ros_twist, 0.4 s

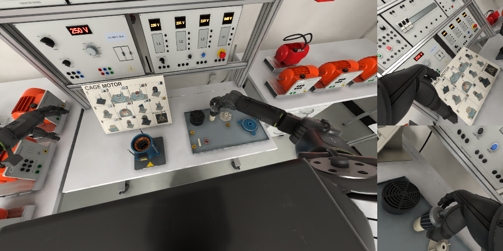R 545 -264 109, 0 0 -100, 99 15 0, 58, tips 13 4 104, 20 75 105, 5 75 105, -8 34 56, -18 33 50. L 429 381 337, 38 -18 -91, -82 38 -42, 81, tips 13 10 103, 18 -89 104, 3 -90 105, -11 -90 102, -24 -88 86. Base. Camera 118 -13 719, 49 -10 -87, -20 -98 0

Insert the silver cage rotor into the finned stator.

right_twist: {linear: {x: 0.000, y: 0.000, z: 0.000}, angular: {x: 0.00, y: 0.00, z: 0.00}}
right_gripper: {position: 0.044}
right_thumb: {thumb_x: 0.000, thumb_y: 0.022, thumb_z: 0.000}
right_index: {index_x: 0.000, index_y: -0.019, index_z: 0.000}
right_middle: {middle_x: 0.000, middle_y: -0.019, middle_z: 0.001}
right_ring: {ring_x: 0.000, ring_y: 0.000, ring_z: 0.000}
right_little: {little_x: 0.000, little_y: 0.000, little_z: 0.000}
left_twist: {linear: {x: 0.000, y: 0.000, z: 0.000}, angular: {x: 0.00, y: 0.00, z: 0.00}}
left_gripper: {position: 0.081}
left_thumb: {thumb_x: 0.000, thumb_y: 0.000, thumb_z: 0.000}
left_index: {index_x: 0.000, index_y: 0.000, index_z: 0.000}
left_middle: {middle_x: 0.000, middle_y: 0.000, middle_z: 0.000}
left_ring: {ring_x: 0.000, ring_y: 0.000, ring_z: 0.000}
left_little: {little_x: 0.000, little_y: 0.000, little_z: 0.000}
cmd_vel: {linear: {x: 0.000, y: 0.000}, angular: {z: 0.000}}
